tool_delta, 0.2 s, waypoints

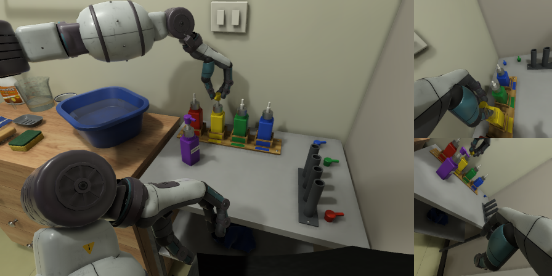R -19 395 247, 35 92 -17, 68 -13 72, 50, tips 22 23 154, 30 93 155, 6 93 154. L 30 326 747, 1 100 -8, -92 -2 -39, 11, tips 22 -41 153, 32 -76 154, 6 -70 153. Base. Camera 1306, -1 57 82, 100 2 0

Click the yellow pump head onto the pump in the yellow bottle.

R501501501500500500501t500500500i500499500m500500500 L499501514499500500489t504464484i497527489m501510495 B500500500
